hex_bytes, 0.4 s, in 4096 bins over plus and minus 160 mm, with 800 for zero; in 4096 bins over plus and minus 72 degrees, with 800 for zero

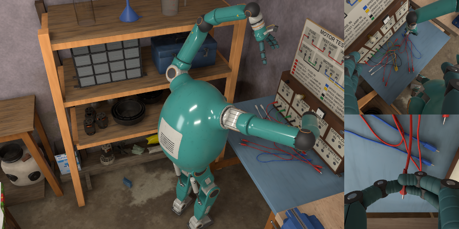R 721 1247 1112, 10 99 -8, 90 -5 43, 0, tips 0 -7 128, 12 3 126, -12 14 135. L 480 738 1298, 49 85 -20, -53 11 -84, 126, tips 0 75 145, 12 -74 147, -12 -74 147. Base. Camera 1350, 0 66 75, 100 0 0

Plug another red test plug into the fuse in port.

800800800800800800FFF80080D8008007F47FC8007FA7EE80080080080080080000080080080080080080080080080081C8898BF
